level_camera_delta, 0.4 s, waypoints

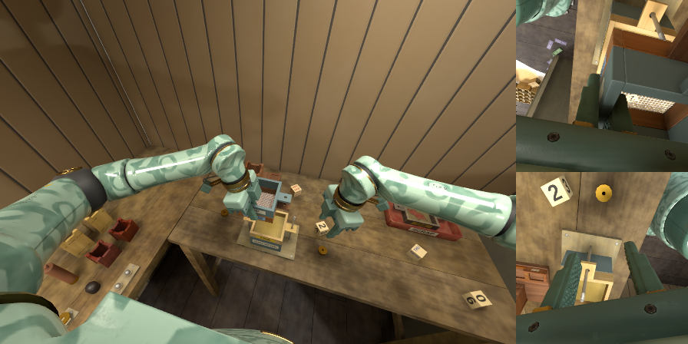R 200 503 286, -11 99 3, 13 5 -99, 48. L -11 471 303, 30 95 -9, 28 0 96, 8. Base. Camera 1535, 0 71 71, 100 0 0

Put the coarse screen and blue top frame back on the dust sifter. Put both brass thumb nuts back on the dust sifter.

R525586498498476488505 L537536492500500500493 B500500500
